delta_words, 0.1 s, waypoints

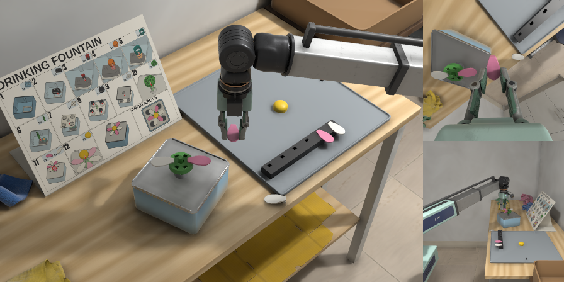R 52 911 897, 1 100 0, 100 -1 -3, 26. Base. Camera 1109, 0 72 69, 100 0 0

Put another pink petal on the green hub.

R left 41 up 24 near 19 cw 8 close 26 B500500500
